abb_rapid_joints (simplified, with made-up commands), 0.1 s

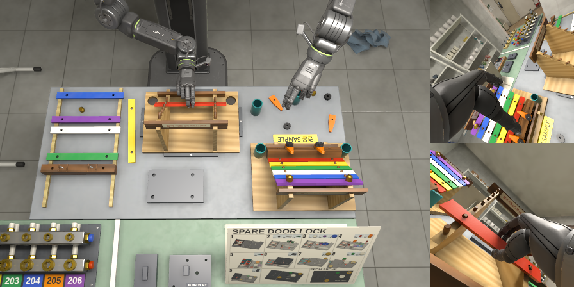R joints 10 6 -68 88 -78 -66 94, 449 64 94, 78 2 -63, 63 0 78, 23, tips 12 19 105, 19 55 106, 4 55 104, -8 33 56, -18 33 50. L joints 119 77 -120 99 106 -46 -20, 535 369 334, 10 0 -99, -82 57 -8, 81, tips 13 11 103, 20 -89 104, 5 -90 105, -8 -33 56, -18 -33 50. Torso joints 822. Base. Camera 1009 140 1246, -34 1 -94, 0 100 0
T_ROB_R: MoveAbsJ [9.6,6.3,-68.0,88.1,-78.3,-65.6,94.3], v10, fine, tool0;
T_ROB_R: g_MoveTo 23.3;
T_ROB_R: Set_thumb [11.8,19.3,104.6];
T_ROB_R: Set_index [19.2,55.0,106.4];
T_ROB_R: Set_middle [4.5,55.3,104.5];
T_ROB_R: Set_ring [-8.3,33.5,55.6];
T_ROB_R: Set_little [-17.9,33.0,50.3];
T_ROB_L: MoveAbsJ [119.2,77.0,-120.4,98.5,106.2,-46.2,-20.3], v10, fine, tool0;
T_ROB_L: g_MoveTo 80.6;
T_ROB_L: Set_thumb [12.7,10.6,103.2];
T_ROB_L: Set_index [19.7,-89.0,104.3];
T_ROB_L: Set_middle [5.5,-89.5,105.2];
T_ROB_L: Set_ring [-8.2,-33.4,55.9];
T_ROB_L: Set_little [-18.1,-32.6,50.4];
Set_torso [821.8];
Set_base [0.0,0.0,0.0];

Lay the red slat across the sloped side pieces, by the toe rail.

T_ROB_R: MoveAbsJ [9.5,6.4,-68.0,88.5,-78.3,-65.7,94.0], v20, fine, tool0;
T_ROB_R: g_MoveTo 27.2;
T_ROB_R: Set_thumb [11.8,16.8,104.1];
T_ROB_R: Set_index [19.6,56.2,106.3];
T_ROB_R: Set_middle [4.5,57.9,104.5];
T_ROB_R: Set_little [-17.7,33.1,50.4];
T_ROB_L: Set_thumb [12.6,10.3,103.3];
T_ROB_L: Set_index [19.7,-89.0,104.2];
T_ROB_L: Set_middle [5.5,-89.5,105.3];
T_ROB_L: Set_ring [-8.3,-33.4,55.6];
T_ROB_L: Set_little [-18.0,-32.6,50.3];
